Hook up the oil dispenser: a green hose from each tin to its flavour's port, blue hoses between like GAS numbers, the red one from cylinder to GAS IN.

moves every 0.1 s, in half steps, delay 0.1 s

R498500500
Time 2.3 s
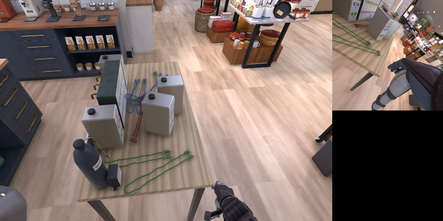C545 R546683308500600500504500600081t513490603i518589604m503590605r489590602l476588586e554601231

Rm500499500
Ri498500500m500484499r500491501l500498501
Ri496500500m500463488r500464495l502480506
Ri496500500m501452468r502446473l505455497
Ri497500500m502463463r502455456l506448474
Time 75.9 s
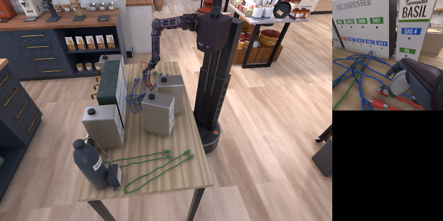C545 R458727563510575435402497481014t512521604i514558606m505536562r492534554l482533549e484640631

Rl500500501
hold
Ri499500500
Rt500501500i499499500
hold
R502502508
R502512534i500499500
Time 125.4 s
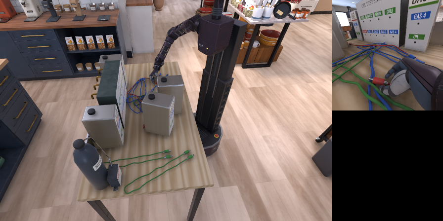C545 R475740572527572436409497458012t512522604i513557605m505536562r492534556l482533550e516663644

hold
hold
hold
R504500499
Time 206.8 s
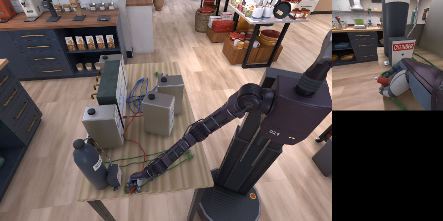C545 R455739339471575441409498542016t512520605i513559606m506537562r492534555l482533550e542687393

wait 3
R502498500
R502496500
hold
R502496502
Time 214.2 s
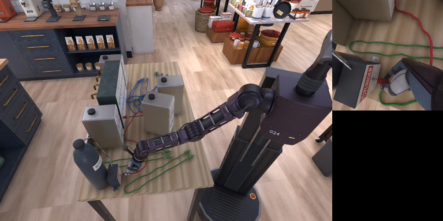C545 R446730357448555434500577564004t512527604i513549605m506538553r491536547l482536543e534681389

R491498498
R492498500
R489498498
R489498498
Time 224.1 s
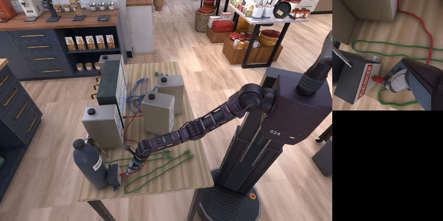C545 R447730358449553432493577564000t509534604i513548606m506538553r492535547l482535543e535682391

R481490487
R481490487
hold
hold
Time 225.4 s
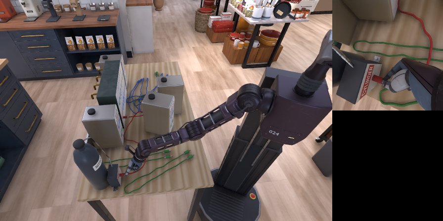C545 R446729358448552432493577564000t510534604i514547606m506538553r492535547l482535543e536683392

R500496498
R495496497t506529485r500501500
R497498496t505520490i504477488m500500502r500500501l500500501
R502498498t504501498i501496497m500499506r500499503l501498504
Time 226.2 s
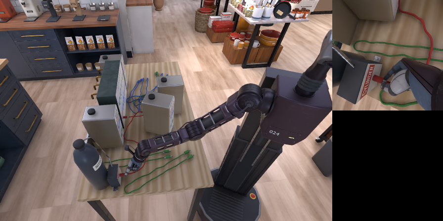C545 R446729357448552432492577564007t513526604i513553605m506537559r492534552l482533547e536682391

R507498503t500499500i500501500m500500502l500500502
R507494505r500500502l500500502
R508490509
R511488514r500500501
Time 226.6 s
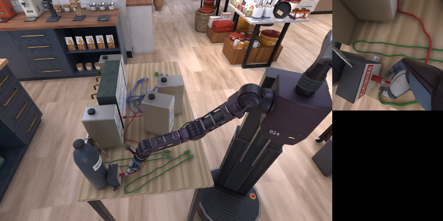C545 R447729358448552432492577564016t513519604i513560605m505536562r492534554l482533551e537683392

R516486517l500500499
R516484517
R516482519r500499501
R516482519
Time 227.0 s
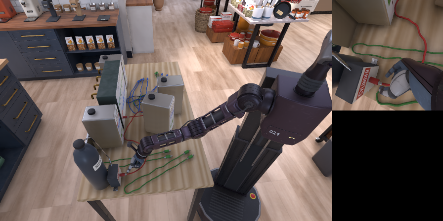C545 R449726361448552432493577564015t513520604i513559605m505536562r492534555l482533550e539684396

R516486517
R513488514
R510490510
R507494507
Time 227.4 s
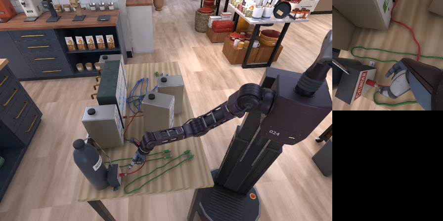C545 R452723365448552432492577564015t513520604i513559605m505536562r492533556l482533550e542685400

R505496503
hold
hold
hold
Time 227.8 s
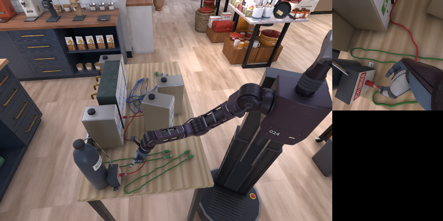C545 R453723366448552432492577564015t513520604i513559605m505536562r492533556l482533550e542686401

R500496498
R492488491501496506500e490490510
R482470481503488516500e483484518
R470450469505478527500e474476523
R463432454507470535500e466466527
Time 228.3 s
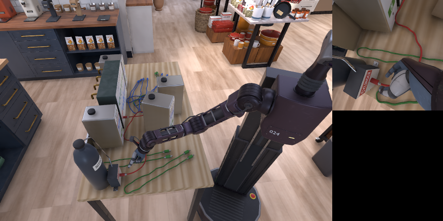C545 R450719364449549430484575564015t513520604i513559605m505536562r492533556l482533550e541684402

R463420436508460543500e457454531
R474416419511450547500e452442536
R492418406511440549500e446430539
R517432399511434547500e444418537
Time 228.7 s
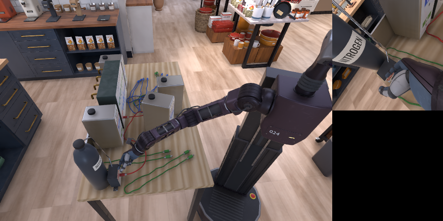C545 R443703350458540419445560558015t513520604i513559605m505536562r492533556l482533550e533675408

R544450398513426544500e443404533
R569474412515420538500e444392527
R586498437518418529500e447384518
R594514468521422523500e451376509
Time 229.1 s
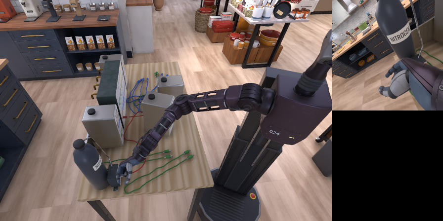C545 R454695330492541409409534524015t513520604i513559605m505536562r492533556l482533550e522658415

R592522501524426518500e454372495
R583520529529430515500e460366481
R569512550529436515500
R554500561527444515500
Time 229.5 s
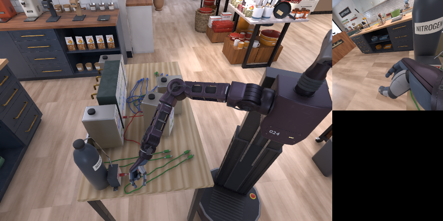C545 R471700332529557423404522481015t513520604i513559605m505536562r492533556l482533550e514634415

R541488565527450515500
R531480565525456514500e494398446
R524476561521462514500e497414443
R516474550516470511500e502432447
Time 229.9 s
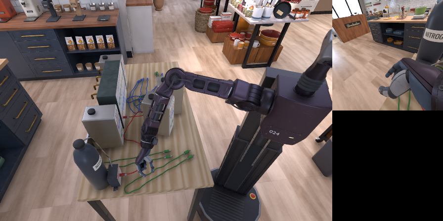C545 R479698345543573447413518454015t513520604i513559605m505536562r492533556l482533550e510612406

R509474539514476510500e503448453
R506476531512482508500e505460460
R504480520507488505500e503476473
R504490509505494503500e501490484
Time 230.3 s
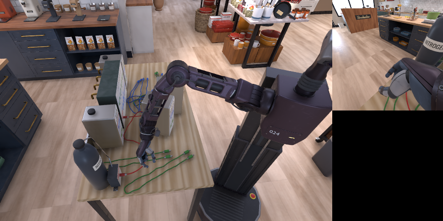C545 R480693354545580460420517443015t513520604i513559605m505536562r492533556l482533550e511600397

R503496504e500496492
Re500500498
R502498500
hold
hold
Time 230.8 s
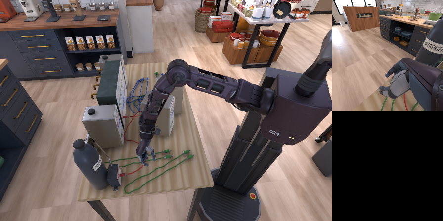C545 R480693354545581462420517442015t513520604i513559605m505536562r492533556l482533550e512598395

R505498505
R509498515
R513500526
R517500537
R522498551
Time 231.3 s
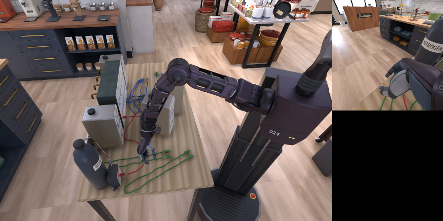C545 R481693357545581462420517442015t513520604i513559605m505536562r492533556l482533550e512597397

R524498563
R527498568
R527500568
R524500563
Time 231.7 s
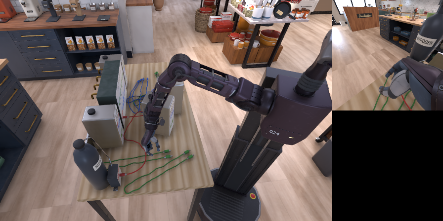C545 R485692369545581462420517442015t513520604i513559605m505536562r492533556l482533550e513595401

R521500555
R518500541
R514500528
R509500515
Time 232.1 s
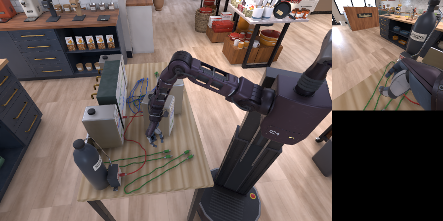C545 R490692381545581462420517442015t513520604i513559605m505536562r492533556l482533550e514595405

hold
hold
hold
B497496505
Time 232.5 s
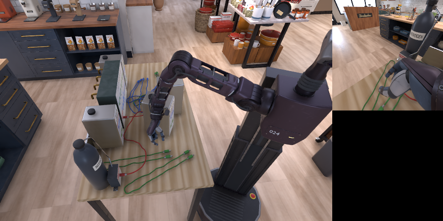C545 R490693383545581462420517442015t513520604i513559605m505536562r492533556l482533550e515595405

B491487516
B484475531
B478464544
B473456553
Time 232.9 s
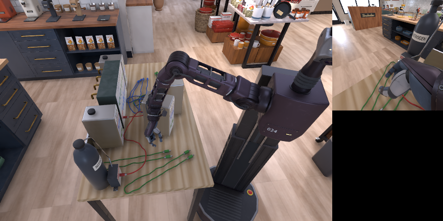C545 R487692380547581465424517437015t513520604i513559605m505536562r492533556l482533550e510595405

B470452558
B470450561
B472452558
B474457552
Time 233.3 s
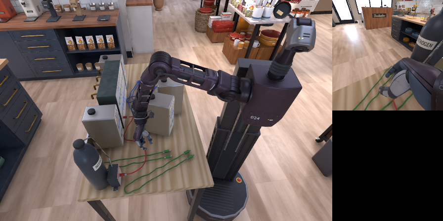C545 R474693376553581474436517425015t513520604i513559605m505536562r492533556l482533550e495595404

B479466542
B485477529
B492489515
hold
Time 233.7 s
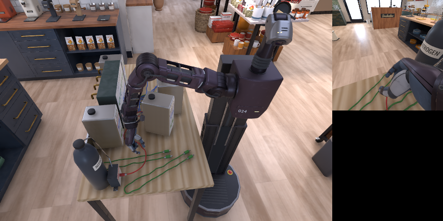C545 R467693372556581480445517418015t513520604i513559605m505536562r492533556l482533550e483594400

R507496497
hold
hold
hold
